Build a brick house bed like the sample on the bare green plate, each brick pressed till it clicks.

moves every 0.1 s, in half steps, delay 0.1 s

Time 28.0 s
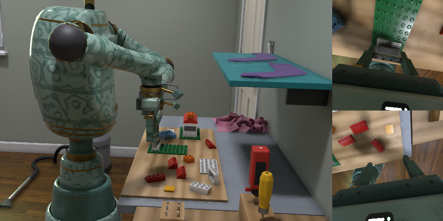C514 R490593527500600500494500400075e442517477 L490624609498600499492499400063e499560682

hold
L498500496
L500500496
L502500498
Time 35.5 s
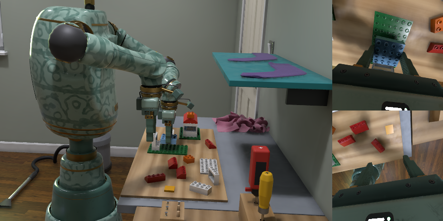C514 R490593527500600500494500400075e442517477 L505623608500600500492500400063e500558679

L498516500
L498522500
L500522500
L500520500
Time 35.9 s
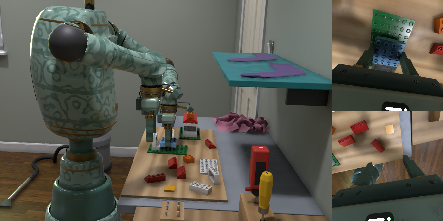C514 R490593527500600500494500400075e442517477 L504627608500600499492499400063e499560680

L496516500
L496508502
L496502502
hold
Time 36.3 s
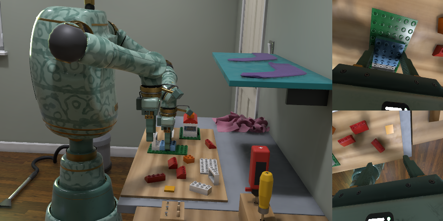C514 R490593527500600500494500400075e442517477 L504630608500600499492499400063e498562679

L496502498
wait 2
L498502502
L498502504
L498502506
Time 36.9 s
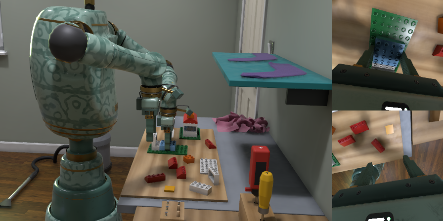C514 R490593527500600500494500400075e442517477 L504630607500600499492499400063e498562679

L498502504
L498502500
L500502498
hold
hold
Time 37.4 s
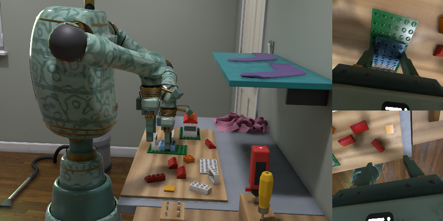C514 R490593527500600500494500400075e442517477 L504630608500600499492499400063e498562679

L500500500
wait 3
L500500500500500500511
hold
hold
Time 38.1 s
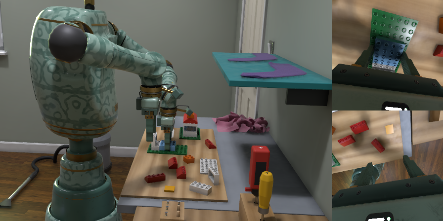C514 R490593527500600500494500400075e442517477 L504630608500600499492499400074e498562679

hold
L498490500
L498472500
L500466500
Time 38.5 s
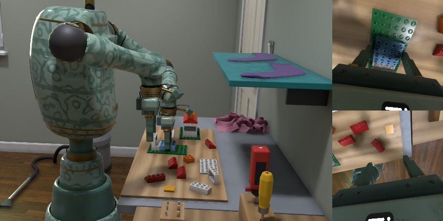C514 R490593527500600500494500400075e442517477 L504629608500600499492499400074e498561680

L500478498
hold
hold
L498500502500500500460
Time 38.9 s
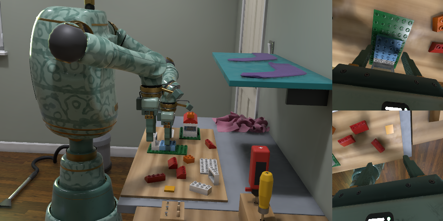C514 R490593527500600500494500400075e442517477 L504625608500600499492499400074e500559680

L498500502500500500460
L500500500500500500460
L500500500500500500466
hold
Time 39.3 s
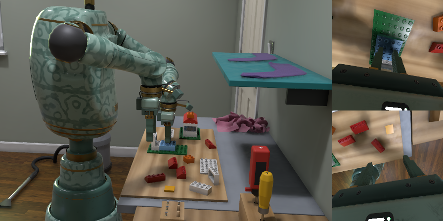C514 R490593527500600500494500400075e442517477 L504625608500600499492499400009e499559680

hold
L500502500
L500506502
L500510502
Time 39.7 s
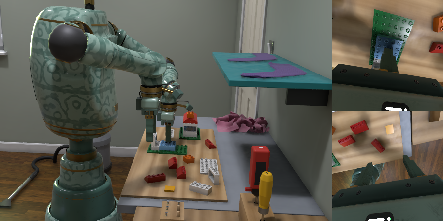C514 R490593527500600500494500400075e442517477 L504625608500600499492499400000e499559680

L500516502
L500518502
L500524502
L500528504500500500500
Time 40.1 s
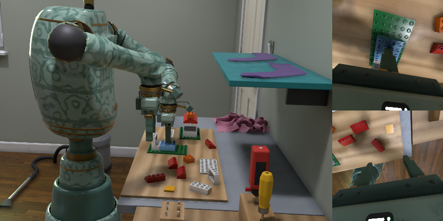C514 R489593527500600500494500400075e442517477 L504626608500600499492499400000e499560680

L498532504
L498534504
L498536504
L498534504
